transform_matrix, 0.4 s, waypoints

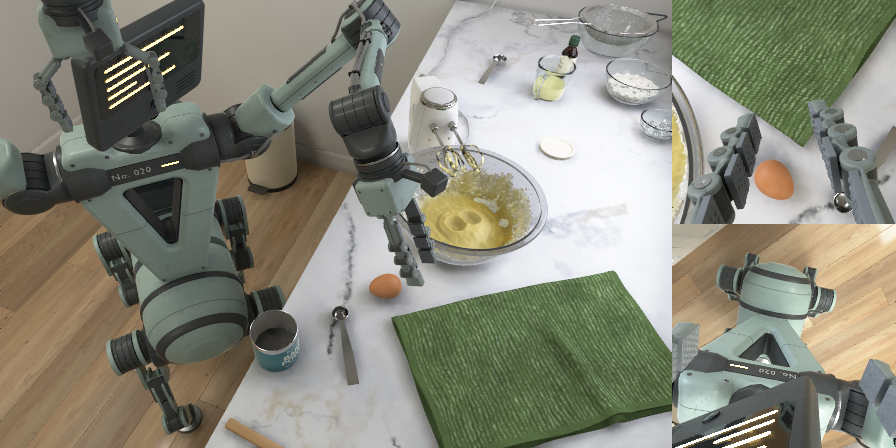R 280 -6 304, 0 0 -100, 0 -100 0, 116. L 587 342 152, 40 24 -88, 61 -79 6, 40. Camera 960 48 720, -63 27 -73, 39 92 0
right matrix: 1.000 0.000 0.001 0.280 0.000 -1.000 0.000 -0.006 0.001 0.000 -1.000 0.304; gripper: 0.116
left matrix: 0.683 0.609 0.403 0.587 0.562 -0.791 0.243 0.342 0.467 0.061 -0.882 0.152; gripper: 0.040

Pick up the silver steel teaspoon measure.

right matrix: 1.000 0.000 0.000 0.280 0.000 -1.000 0.000 -0.006 0.000 0.000 -1.000 0.304
left matrix: 0.906 0.117 0.407 0.613 0.109 -0.993 0.042 0.267 0.409 0.006 -0.913 0.102
